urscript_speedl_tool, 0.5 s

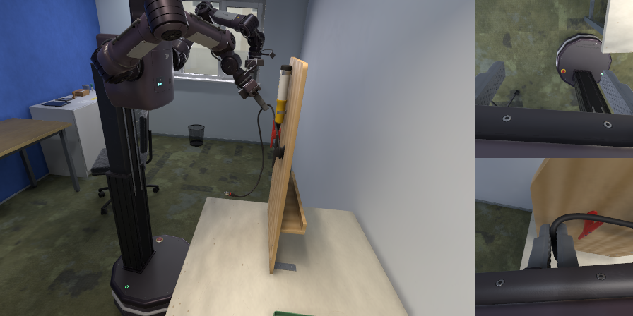R 122 233 967, 67 74 -1, 14 -14 -98, 6. L 90 199 1319, 0 100 0, -21 0 -98, 110. Base. Camera 760, 2 43 90, 100 -6 0

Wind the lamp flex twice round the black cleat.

speedl(in_tool([-0.012, -0.007, 0.013, 0.00, -0.01, -0.01]), a=5) # right
rq_move(243) # right
speedl(in_tool([-0.001, 0.000, 0.000, 0.00, 0.00, 0.00]), a=5) # left
rq_move(0) # left
set_base([0.000, 0.000, 0.000])
